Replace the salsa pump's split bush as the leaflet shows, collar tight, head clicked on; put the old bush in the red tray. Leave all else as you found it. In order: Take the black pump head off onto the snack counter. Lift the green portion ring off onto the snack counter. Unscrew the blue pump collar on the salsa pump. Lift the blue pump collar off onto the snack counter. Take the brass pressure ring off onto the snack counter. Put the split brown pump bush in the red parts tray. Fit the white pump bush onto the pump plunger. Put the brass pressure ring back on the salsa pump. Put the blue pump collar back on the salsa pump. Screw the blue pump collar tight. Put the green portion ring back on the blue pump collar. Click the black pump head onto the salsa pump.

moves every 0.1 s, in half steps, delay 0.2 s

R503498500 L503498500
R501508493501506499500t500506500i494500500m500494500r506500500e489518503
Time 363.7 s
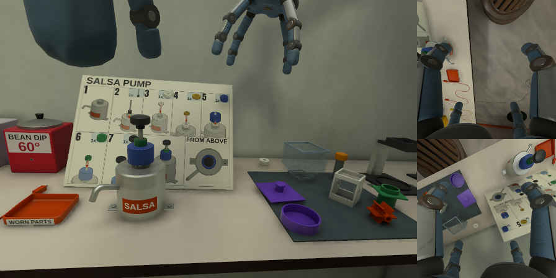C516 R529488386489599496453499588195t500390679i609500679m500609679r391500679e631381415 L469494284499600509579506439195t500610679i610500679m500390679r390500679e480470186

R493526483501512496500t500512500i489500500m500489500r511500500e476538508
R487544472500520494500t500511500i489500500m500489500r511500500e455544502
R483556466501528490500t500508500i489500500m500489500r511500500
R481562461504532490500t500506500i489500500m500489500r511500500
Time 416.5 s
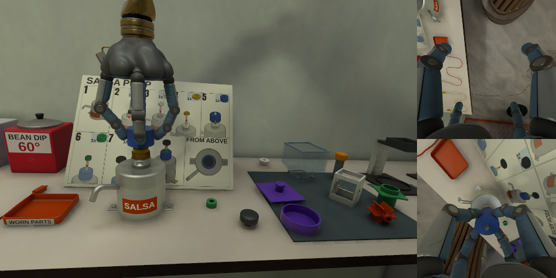C516 R467529359500600500597500526046t500468678i534500678m501534678r467501678e555420401 L415494270499600509579506439195t500610679i610500679m500390679r390500679e426470171

R522456490500506500500
R541476481500506500500
R565500467500506500500e529488513
R583518459500508500500e529498513
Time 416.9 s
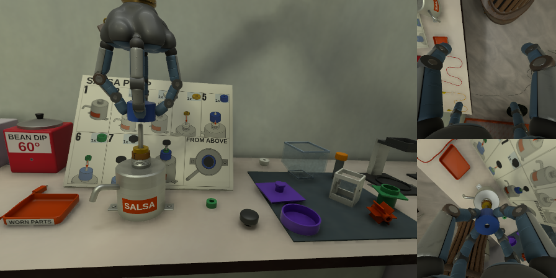C516 R469516358500600500598500521046t500468678i534500678m501534678r467501678e558412402 L415494270499600509579506439195t500610679i610500679m500390679r390500679e425471172

R590536454500508500500e530510514
R588552456499510499500e525524511
R577566462499510499500e515536508
R566578468499510499500
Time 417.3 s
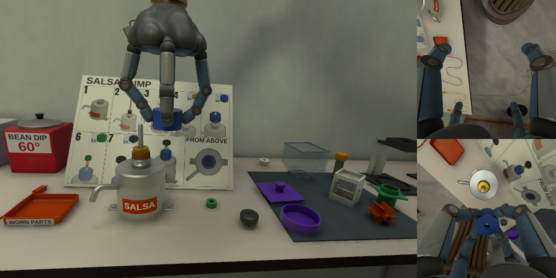C516 R485520349499600500599501515046t500468678i534500678m501534678r467501678e565411405 L415494270499600509579506439195t500610679i610500679m500390679r390500679e426470171

R551590473499510499500
R539600478500510500500
R525602487500508500500e490572493
R515598492500508500500
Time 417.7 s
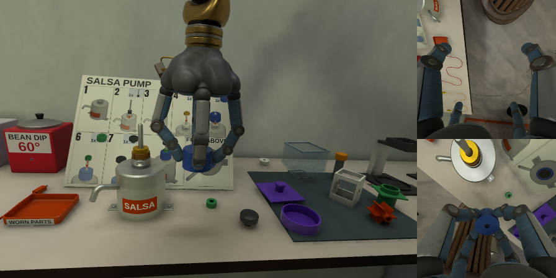C516 R498534343500600500600500508046t500468678i534500678m501534678r467501678e568422407 L415494270499600509579506439195t500610679i610500679m500390679r390500679e426470172

R508584497
R506568500501504501500
R503548500
R503534497
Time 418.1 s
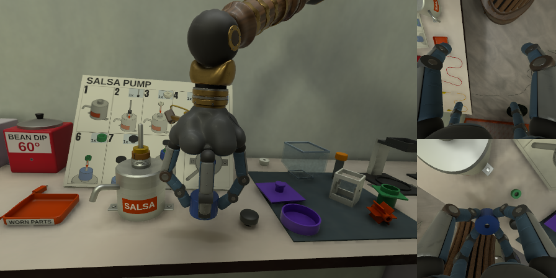C516 R502559340500600499600500502046t500468678i534500678m501534678r467501678e566438405 L415495270499600509579506439195t500610679i610500679m500390679r390500679e425470172

R503524500
R503518500t500522488i467500481m501465481r532501482
R503510500t500508497i488500495m500487495r512501495
Rt500499500i500500501m499500500r499500500
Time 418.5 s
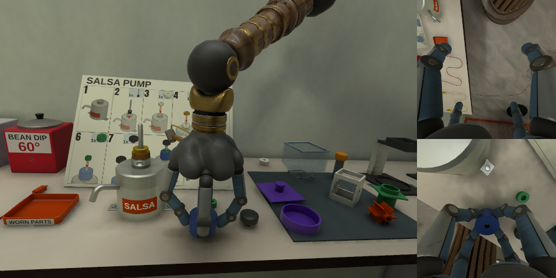C516 R502567340500600500600500501046t500468678i534500678m501534678r467501678e565444404 L415494270499600509579506439195t500610679i610500679m500390679r390500679e425470172

R501500499t500499500i501500500m500501500
Rt500499500i501500500m500501500r499500500
Rt500499499i501500499m500502499r499500499
Rt500495499i505500499m500505499r495500499
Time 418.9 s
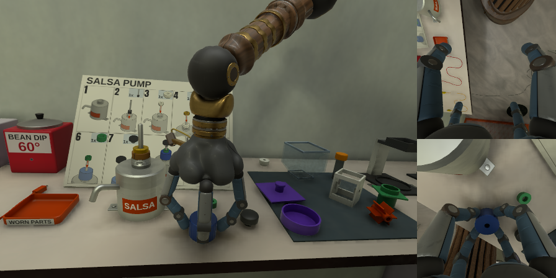C516 R503569340500600500600500501050t500466679i535500679m501536679r465501678e565445404 L415494270499600509579506439195t500610679i610500679m500390679r390500679e425470172

Rt500492500i507500500m499507500r492500500
Rt500494501m499505501r494499501
R503496500i503500501
R503480500
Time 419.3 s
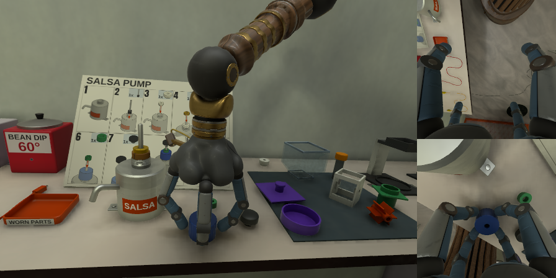C516 R502569340500600500600500501060t500461678i540500678m501541678r461501678e565445404 L415495270499600509579506439195t500610679i610500679m500390679r390500679e425471172

R503462500t500502500i498500500m500497499r502500500
R501440499t500508500i492500500m500491500r508500500
R501422499t500502500i498500500m500498500r501500500
R496406504t500504499i493500498m500493498r506500498e506432511
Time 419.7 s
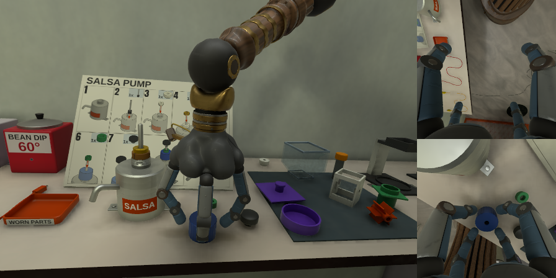C516 R502565340500600500600500501064t500458679i543500679m500543679r458500679e566443404 L415494270499600509579506439195t500610679i610500679m500390679r390500679e425470172

R490400508t500502500i498500500m500497500r502500500e505424510
R481398510t500504500i496500500m500495500r504500500e499426504
R471402514t500504501i497500501m500497501r502500501e497432500
R456408522t500504500i496500500m500496500r504500500
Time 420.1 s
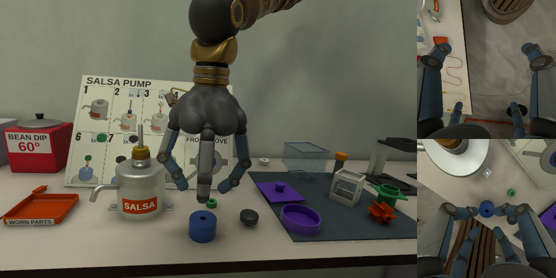C516 R501546341499600500600501501052t500464678i536500678m500536678r464500678e568429407 L415494270499600509579506439195t500610679i610500679m500390679r390500679e426470171

R442420531t500502499i497500499m500497499r503500499
R430436536t500507497i490500496m500489496r510500496
R420450541t500501500i499500500m500499500r500500501e470480486
R420466541t500504499i495500498m500495498r505500499e465490485
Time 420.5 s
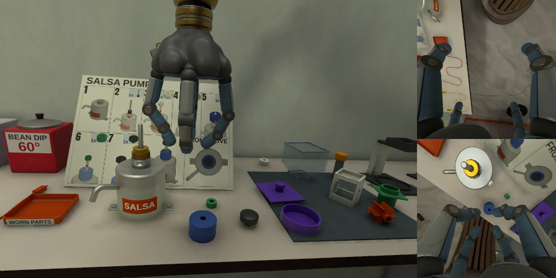C516 R492526346500600500600500501043t500468679i533500679m500532679r467500678e567416406 L415495270499600509579506439195t500610679i610500679m500390679r390500679e426470171

R426476538t500506497i491500496m500491496r509500496e465496485
R437488532t500497501i503500501m500504501r498500501
R455504524i506500503m500507503
R475524515t500494503
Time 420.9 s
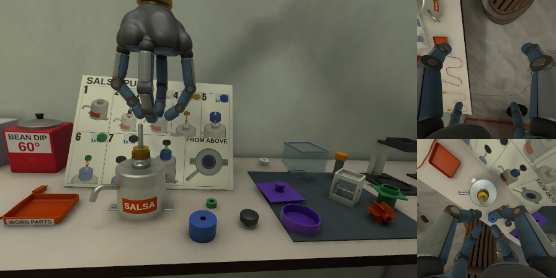C516 R474518355500600500600500501031t500474676i526500676m500525676r474500676e560413403 L415495270499600508579506439195t500610679i610500679m500390679r390500679e425471172

R492542506
R500558500e486536495
R503562500e490536496
R503552500e493532496
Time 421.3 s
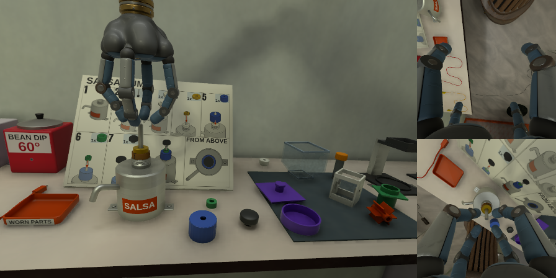C516 R467523359500600500600500501042t500468679i531500678m500531679r469500678e556418402 L415494270499600509579506439195t500610679i610500679m500390679r390500679e425471172

R504540498t500503500i498500500m500498500r502500500e493528496
R503528497t500505500i496500500m500495500r504500500e493518496
R504522498500498500500t500505500e493514496
R503510500t500505500i495500500m500495500r505500500
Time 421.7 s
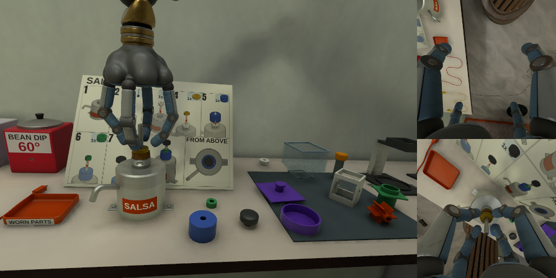C516 R467533359500600500600500501043t500468679i531500679m500531679r469500679e554424401 L415495270499600509579506439195t500610679i610500679m500390679r390500679e426471172

R501500499499496501500t500505500i495500500m500495500r505500500
Rt500505500i495500500m500495500r505500500
R503498500t500501500i495500500m500499500r505500500
Rt500502499i498500499m500497498r501500499
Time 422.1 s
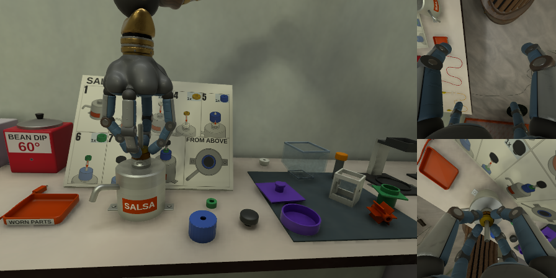C516 R467538359500600500600500502031t500475679i527500679m500526679r473500679e553426401 L415494270499600509579506439195t500610679i610500679m500390679r390500679e425471172

Rt500506497i492500496m500490495r508500496
R503496500500502500500t500511494i486500492m500484492r514500492
R503480500500512500500t500513493i483500490m500481490r517500490
R503464500501524501500r517500491
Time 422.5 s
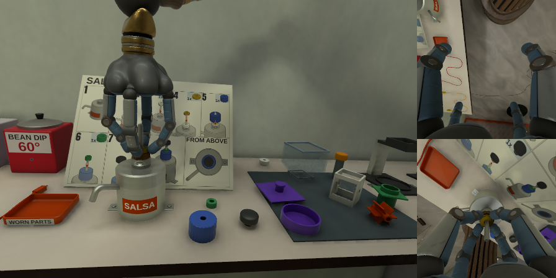C516 R467537359500600499600500503028t500477679i524500679m500525679r476500679e554426401 L415494270499600509579506439195t500610679i610500679m500390679r390500679e425471172

R503454500501532501500r516500492
R504450498500536500500i484501492e500474500
R503450497499536499500r516499492e499470499
R503450500500536500500
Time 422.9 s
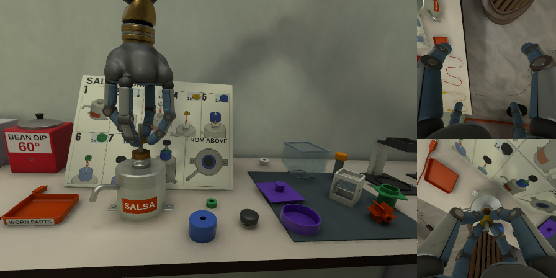C516 R467531359499600500599501487026t500478678i523499678m500524678r477500678e555423402 L415494270499600509579506439195t500610679i610500679m500390679r390500679e425471172

R503450500500534500500
R503450500500534500500
R511462499500532500500e507476501
R520474502500530500500e509482502
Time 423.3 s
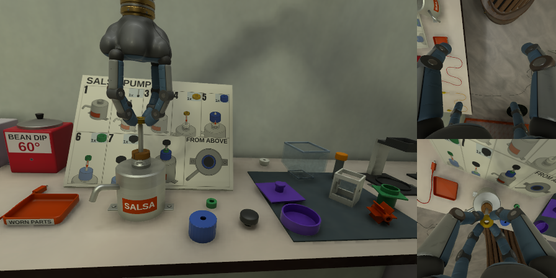C516 R467520359499600500592501461026t500478678i523500678m500524678r477500678e556416402 L415495270499600509579506439195t500610679i610500679m500390679r390500679e426470171

R531494504499532499500e516492506
R541514505499534499500
R546526506500536500500
R541528505500536500500
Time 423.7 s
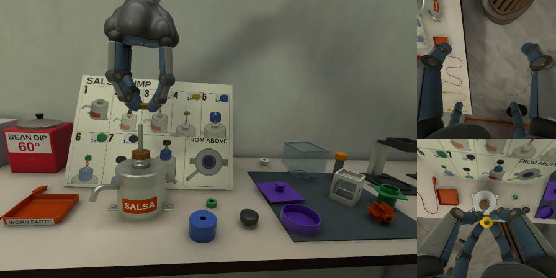C516 R469514359499600500581501442026t500478678i523500678m500524678r477500678e560412403 L415494270499600509579506439195t500610679i610500679m500390679r390500679e426470172

R540530506500534500500
R539530505500534500500e522510509
R540530504500534500500
R540530504500536497500
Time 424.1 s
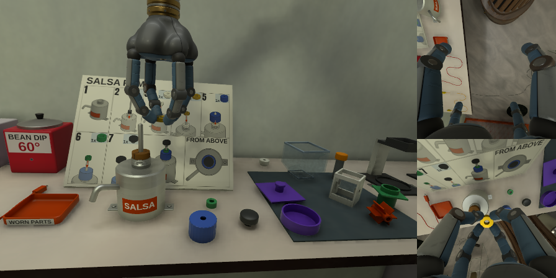C516 R479521361500600500560500420026t500478678i523500678m500524678r477500678e566415406 L415494270499600509579506439195t500610679i610500679m500390679r390500679e426471172

R540530506500536500500
R540530506500534500500
R541530505500534500500e523514507
R539530505500536500500
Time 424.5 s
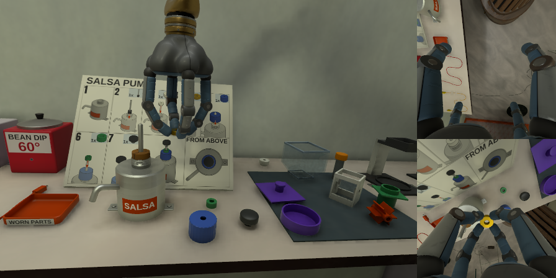C516 R487528362500600500536500407026t500478678i523500678m500524678r477500678e572418408 L415494270499600509579506439195t500610679i610500679m500390679r390500679e425471172

R537532504500536500500m498482491
R537534504500536500500
R536534505500534500500
R534536507500534500500e523524504
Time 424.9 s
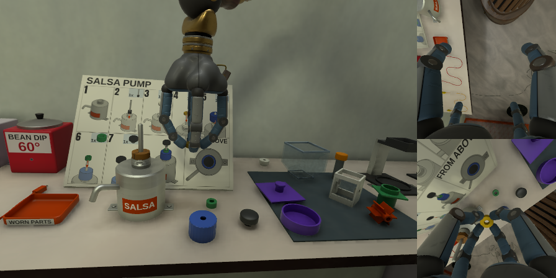C516 R495536363500600500509500400026t500478678i523500678m500524679r477500678e578422410 L415495270499600509579506439195t500610679i610500679m500390679r390500679e426471171

R530538503500536500500
R527538503501536499500
R526540501500534500500
R521542503500534500500
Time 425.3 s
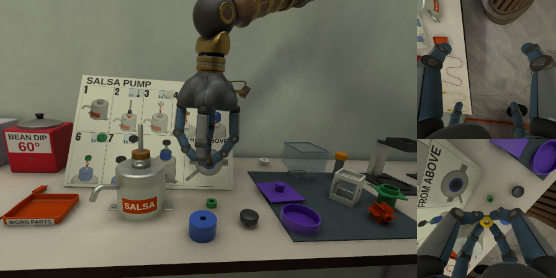C516 R501543364500600500486500401026t500478678i523500678m500524679r477500678e584428411 L415494270499600509579506439195t500610679i610500679m500390679r390500679e426470171

R520546502500536500500
R514546502501536501500e508538497
R510546501501536501500e507540495
R507546498500534500500
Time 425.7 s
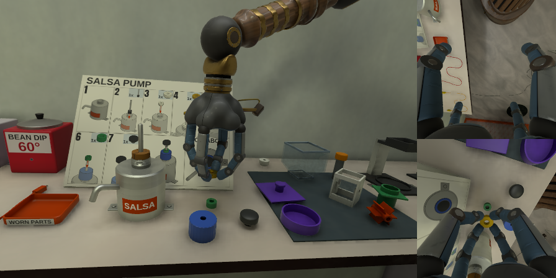C516 R507554365500600499456500410026t500478678i523500678m500524679r477500678e588437411 L415494270499600509579506439195t500610679i610500679m500390679r390500679e426470171

R504540498500528500500
R503532500500522500500
R503526500501512501500
R503520500501504501500t500509496i488501494m500487494r512499494
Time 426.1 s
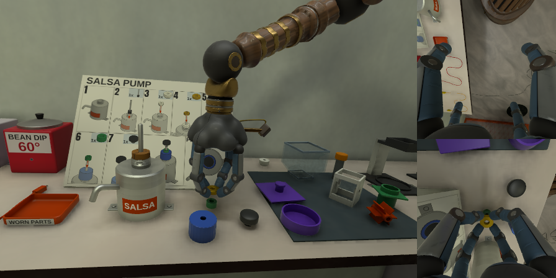C516 R508564365500600500435500424026t500478678i523500678m500524679r477500678e590446409 L415494270499600509579506439195t500610679i610500679m500390679r390500679e426471171

R503510500t500503499i496500498m500495498r504500498
R501504499t500499500i501500500m500501500r499500500
Rt500499500i501500500m500501500r499500500
Rt500498500i502500500m500502500r499500500
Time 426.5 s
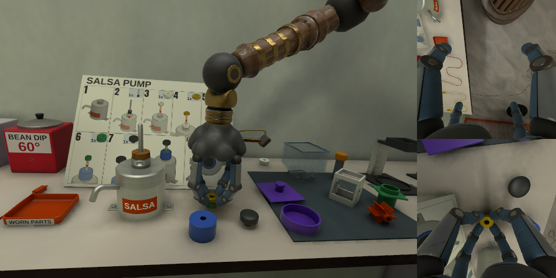C516 R508568365500600500431500428027t500477679i523500678m500524679r477500678e590450409 L415494270499600509579506439195t500610679i610500679m500390679r390500679e426471171

Rt500498499m500502499r498500499
R503498500t500494499i505500499m500505499r494500499
Rt500494500i505500500m500505500r494500500
hold
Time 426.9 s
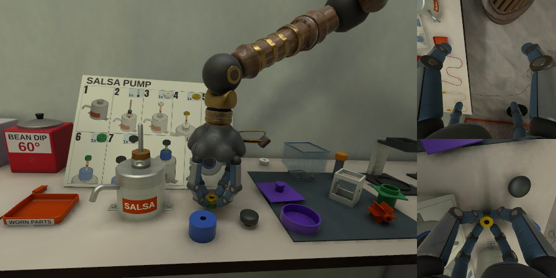C516 R508569365500600500431500428031t500475679i526500678m500526679r475500678e590451408 L415494270499600509579506439195t500610679i610500679m500390679r390500679e426471171

R503496500r498500501
R503480500
R501460499t500497500i504500500m500503500r497500500e497472506
R494438497r497500500e495458509
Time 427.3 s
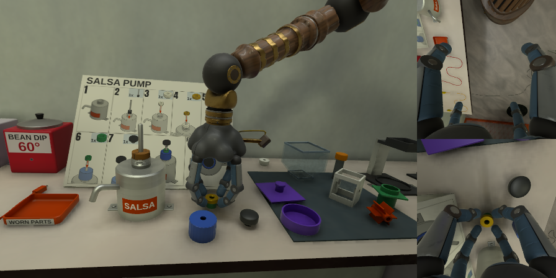C516 R508568365500600500431500428041t500469679i530500678m500531679r469500678e590450409 L415494270499600509579506439195t500610679i610500679m500390679r390500679e426471171

R484420497e488452508
R466412493
R444412490
R430418488
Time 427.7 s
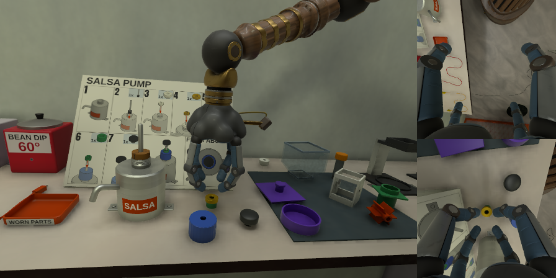C516 R507558365500600500431500428046t500467679i533500678m500533679r467500678e589442410 L415495270499600509579506439195t500610679i610500679m500390679r390500679e426471171

R424422486e430464488
R421422486e431462487
R423424487e434466484
R430430488e438468482
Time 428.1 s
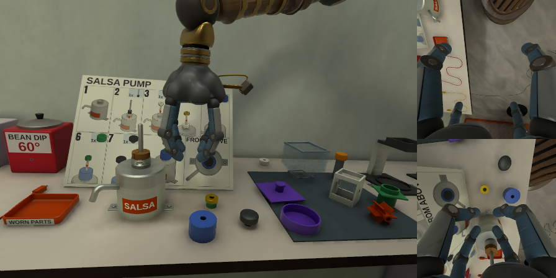C516 R491538363500600500431500428047t500466679i534500678m500534679r466500679e578433409 L415495270499600508579506439195t500610679i610500679m500390679r390500679e426471172

R436436488e444470482
R444450490
R457468491
R473494494
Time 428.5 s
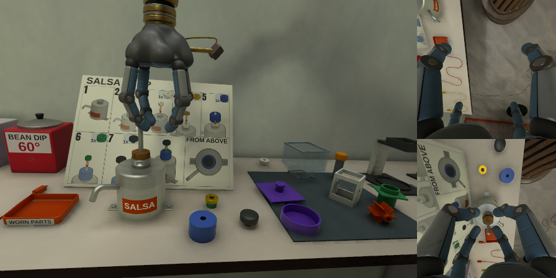C516 R477524360500600500431500428047t500466679i534500678m500534679r466500679e565425406 L415494270499600508579506439195t500610679i610500679m500390679r390500679e425471172

R486520498
R496546499
R500564500e490536493
R503566500e488534492
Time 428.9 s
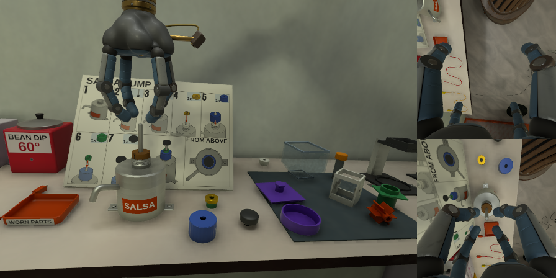C516 R468519359500600500431500428047t500466679i534500678m500534679r466500679e559426403 L415494270499600509579506439195t500610679i610500679m500390679r390500679e425471172

R504560498
R504544498
R503528497t500503500i499500500m500498500r502500500
R503518500t500505500i496500500m500495500r504500500
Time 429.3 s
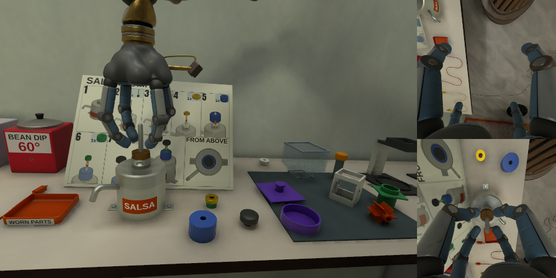C516 R467533359500600500431500428047t500466679i534500678m500534679r466500679e557434402 L415494270499600509579506439195t500610679i610500679m500390679r390500679e426471172

R503516500r504500500
R503510500500498500500t500505500i496500500m500495500r504500500
R503502500500496500500t500505500i496500500m500495500r505500500
Rt500505500i496500500m500495500
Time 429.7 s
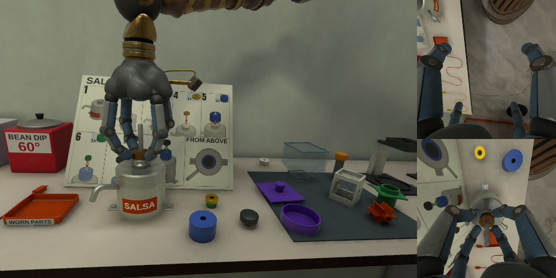C516 R467539359500600500431500428041t500470679i532500678m500531679r468500679e557437402 L415494270499600509579506439195t500610679i610500679m500390679r390500679e426471172

Rt500505500i496500501m500500499r505500500
Rt500500499i496500500m500500499r505500500
Rt500502499i499500500m500497499r501500500
R503498497t500513493i484500491m500480491r516500491
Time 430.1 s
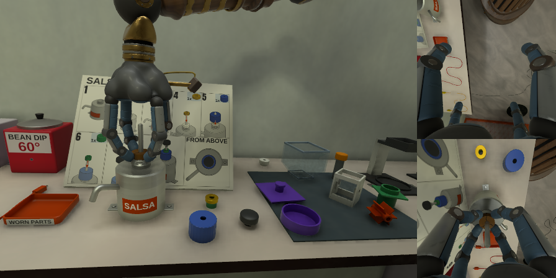C516 R467540359500600500432500427033t500475679i528500679m500528680r473500679e557438402 L415494270499600509579506439195t500610679i610500679m500390679r390500679e426471172

R503490497t500524486i468500480m500465479r532500479
R504480498t500531480i458500470m500455469r542500469
R503472500m500456469e499482501
R501468499i460500471e499480501
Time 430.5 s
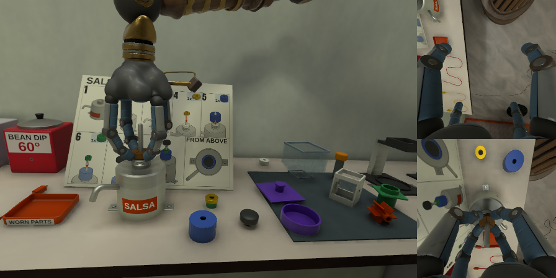C516 R467540359500600500432500427029t500477678i525500678m500526679r475500678e557437402 L415495270499600509579506439195t500610679i610500679m500390679r390500679e425471172

R501456499e500474503
R503446500e500472503
R503436500e500464503
R503434500
